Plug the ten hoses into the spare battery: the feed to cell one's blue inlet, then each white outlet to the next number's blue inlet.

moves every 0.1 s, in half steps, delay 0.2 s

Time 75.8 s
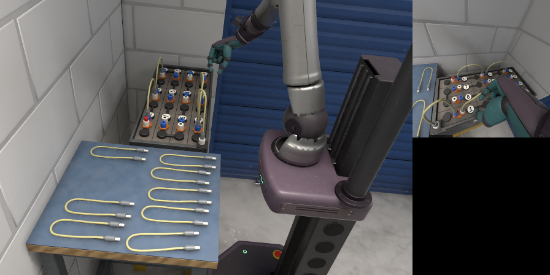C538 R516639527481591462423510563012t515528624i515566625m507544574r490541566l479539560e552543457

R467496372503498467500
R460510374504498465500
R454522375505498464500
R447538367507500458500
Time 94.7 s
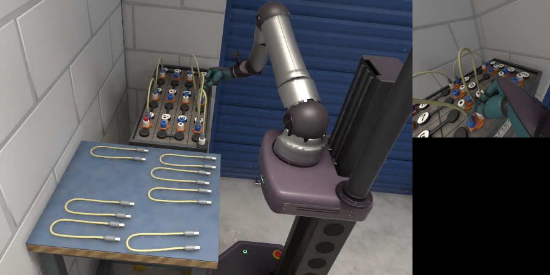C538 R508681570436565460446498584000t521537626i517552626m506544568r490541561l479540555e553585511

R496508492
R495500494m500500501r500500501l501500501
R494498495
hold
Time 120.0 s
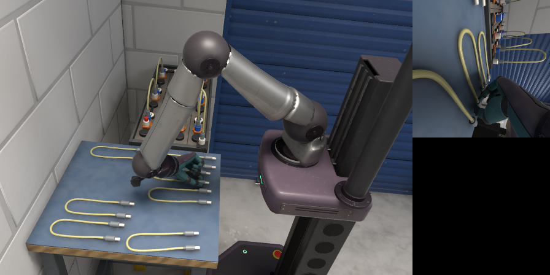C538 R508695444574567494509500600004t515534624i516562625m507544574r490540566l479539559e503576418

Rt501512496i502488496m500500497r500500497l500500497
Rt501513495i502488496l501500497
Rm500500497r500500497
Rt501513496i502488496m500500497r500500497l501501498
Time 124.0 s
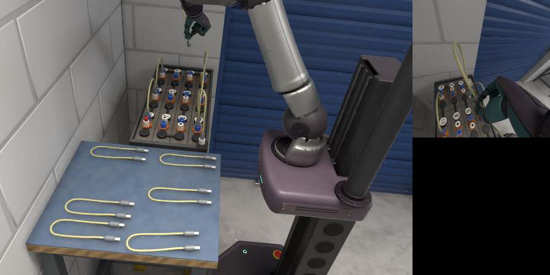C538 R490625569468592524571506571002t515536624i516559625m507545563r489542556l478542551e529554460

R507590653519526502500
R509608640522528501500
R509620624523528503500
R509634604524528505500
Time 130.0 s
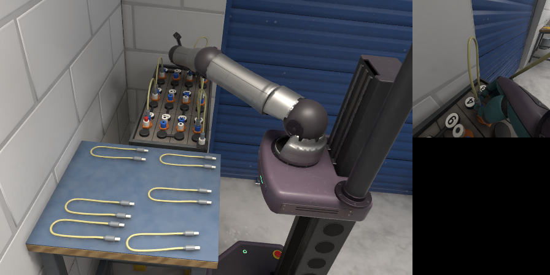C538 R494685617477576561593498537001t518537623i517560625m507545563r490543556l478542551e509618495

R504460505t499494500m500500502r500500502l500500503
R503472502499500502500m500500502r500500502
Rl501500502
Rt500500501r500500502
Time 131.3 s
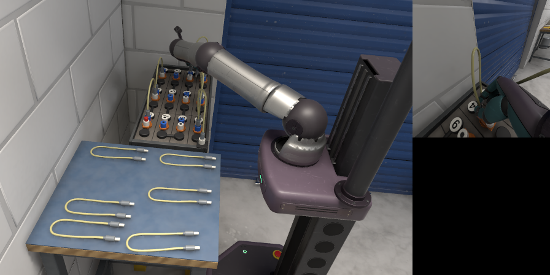C538 R494679618476576561593500537002t515534624i516558626m506543574r490540566l478539559e510614496

R501498496t500505500i501494499
R501506496t500507500i501492498
R501514496t500508499i500496499
R502526497t500508497i501491497
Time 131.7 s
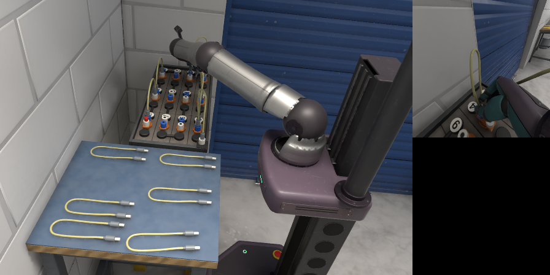C538 R494678618476576561593500537000t515536625i517554626m506543574r490540566l478539559e510613496

R502536497t501511496i502487496m500500498r500500498l501500499
R502546497t501512496i502485495m500500497r500500497l501500498
R502554497t500513496i502485495m500500497l501500497
R504558495t500514495i502484494m500500497r500500497
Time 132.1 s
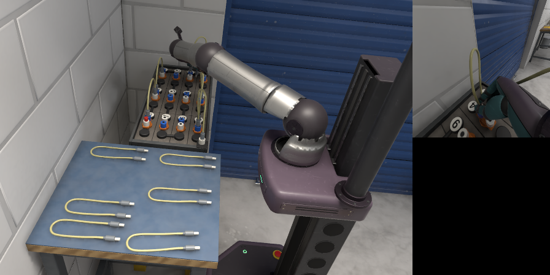C538 R493679618476575561593500537000t515538625i517555626m506543574r490540566l478539559e510614496

R504558495t499516495i502483494m500500497r500500497l500500498
R502550497t498517494i502482493m500500497l500500498
R501548496
R501532496t498520493i503481492m500500497r500501498l500501498
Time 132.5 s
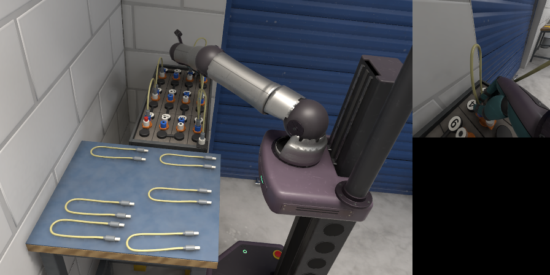C538 R494682618476575562593499537000t519537625i518553626m506544570r490540562l479540556e509617496

R501516496t499521492i504480491
R500502497
R500492497t499522491i503477490m500501498r500501498l500501498
R501490496t499523491i504476490m500501498
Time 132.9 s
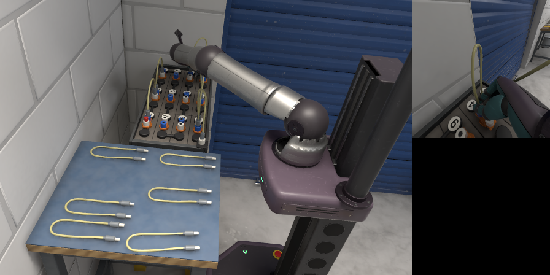C538 R494682618476575562593499537000t519538625i518553626m506544566r490541559l478540554e509617496

hold
Rm500501499r500501498
hold
hold
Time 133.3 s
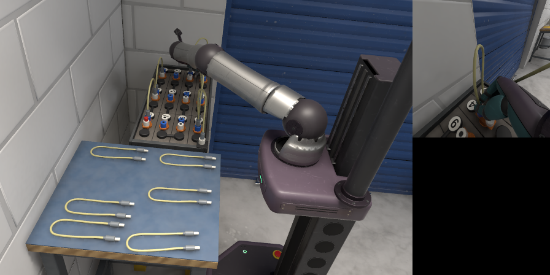C538 R494681618477576561593500537000t517538625i517553626m506545564r490542558l478541552e509615496

hold
hold
hold
hold
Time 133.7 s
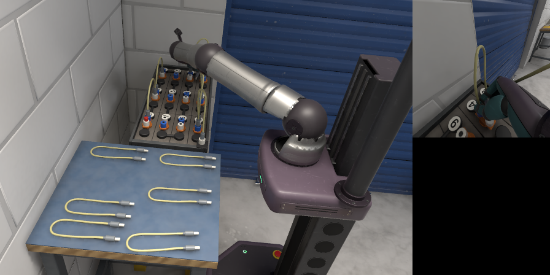C538 R494681618477576561593500537000t517538625i517553626m506545563r490542556l478541552e509615496

hold
hold
R500490490t500522491i504478490
R499486482t499512495i502489495m500499503r500499502l501500501
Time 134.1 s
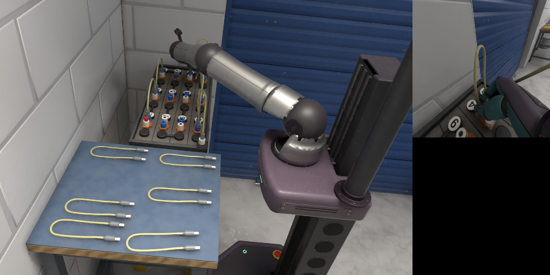C538 R494681618476576561593500537000t517538625i517553626m506545563r490542556l478541552e509615496

R499482474501502498500t498498499i499504499m500498508r500498506l501498506e490474483
R501480466t498491499i498510499m500500507r500498509l500498504e485468476
R505480461500502500500t498489500i498510499m500500504l500499503e483464472
R508486466t499492500i499509499m500500502l500500502
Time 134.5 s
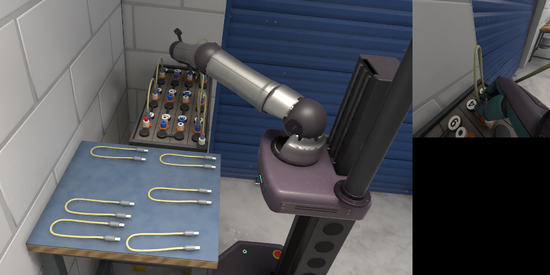C538 R494681617477576561593500536000t517538624i516556626m506544567r490541559l479541553e509613494

R513490477i500503500m500500502r500500502
R516490482
R516490489m500500502l500500502
R513492492500498500500
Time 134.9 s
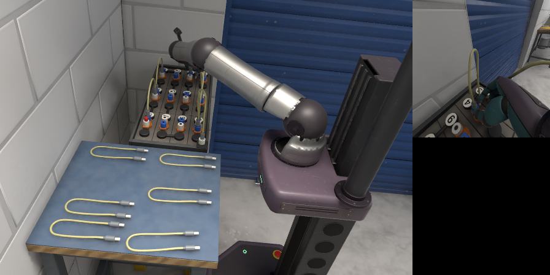C538 R494678612477576561593499536012t515528624i515566625m506544572r490540566l478540557e506608490

R511494496
Rt500501500
hold
hold
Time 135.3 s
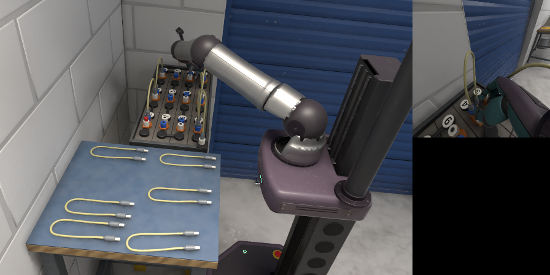C538 R496677611477576561593499536012t515528624i515565625m506544574r490540566l478539559e506606489

Rm500499501
hold
R501498498
R494496498497498500500m499500500
R485494496492496497500
R481490498486492495500
R480486503482490494500
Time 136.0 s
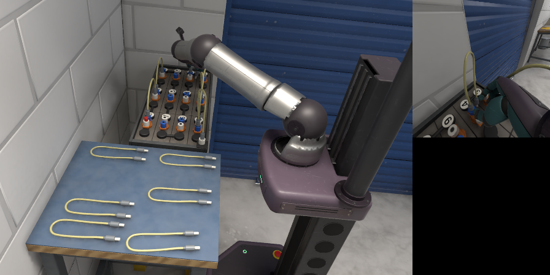C538 R496677611476576560593500537010t515529624i515565625m506543575r490540566l478540559e506605489

R489484512475486493500m500501500
R500482520470482493500m501501500
R517484528466478495500
R534486531464472495500
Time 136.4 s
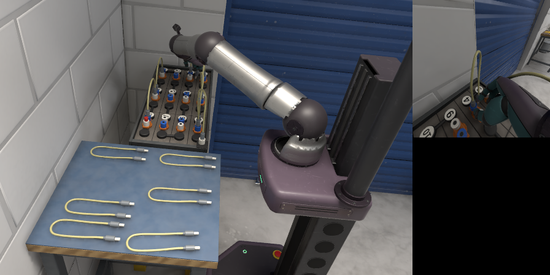C538 R493676611476582553591500541010t515529624i515565625m506543575r490540566l478540559e509604492

R551492531464468498500
R563498530466466502500
R562506527472466504500
R555514527476468505500m499500500
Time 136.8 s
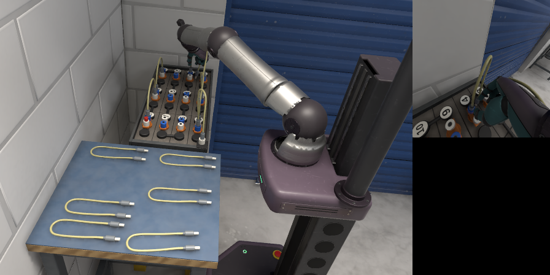C538 R497676615472591531585508553010t515529624i515565625m507544574r490540566l478540559e518603501

R539524527484468505500
R530532530486470505500
R518542529490470507500r500502501
R511550528491472508500m499501501
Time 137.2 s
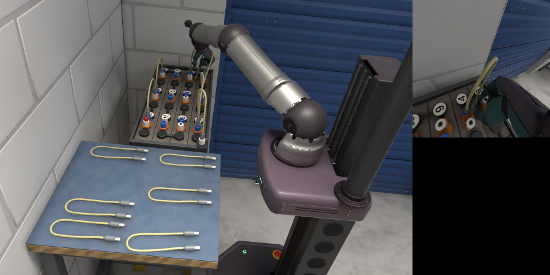C538 R501680616465592518576516563010t515529624i515565625m506543573r490539565l479540559e527602507

R507550523494474508500
R508548519492478507500m499501502
hold
Rm500502503
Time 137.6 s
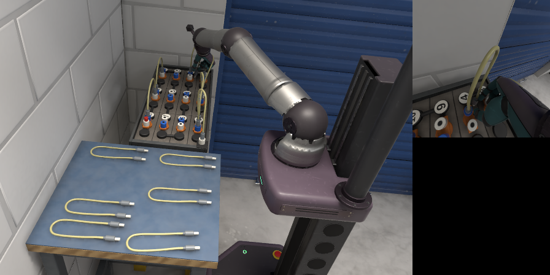C538 R501685618461590517570517569010t515529624i515565625m506543573r490538563l479540559e530606510

R514530515489484504500r499503505
Rr499503506
R514528515489484504500m499503503r499504507
hold
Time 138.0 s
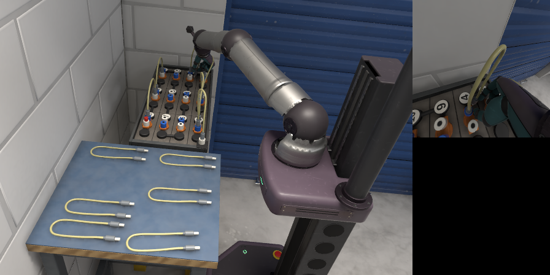C538 R501686618461590518570517569010t515529624i515565625m507542573r490538561l479540559e530607510

Rm499503503r500505508
R516526515
R522518517485482504500m499503503r499505508
R528508519482478504500m499504503r499505508
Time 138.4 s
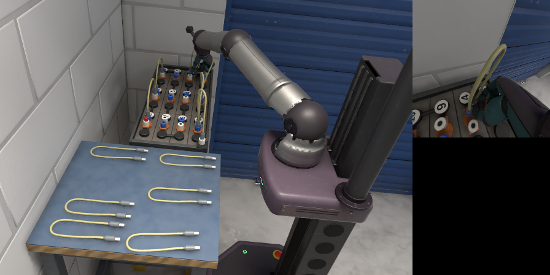C538 R501686619461590518570517569010t515529624i515565625m506543574r490538562l478540559e530607510

R537498523481472506500r499506509
R547490531480466507500
R555486537482458511500r499506509
R565482547482454514500r499507509l500499500
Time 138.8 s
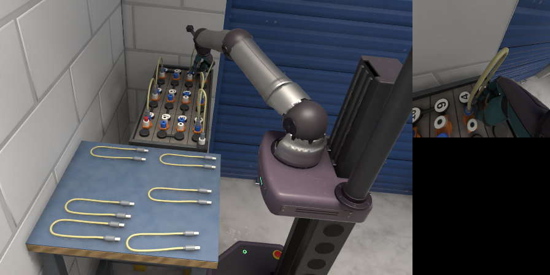C538 R501685618461591514568518571011t515529624i515565625m506544574r490539564l479540559e531607511

R502502507500502500500t500499500m499502503 B500500500
hold
R500516503 B500499498
Ri499501500r498507509
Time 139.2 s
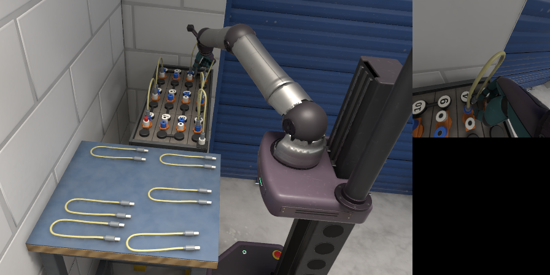C538 R501683618459590513560515579011t515529624i515565625m506544574r491539564l480539559e532603510

hold
Rm500501501
R513512510
Rr498506507
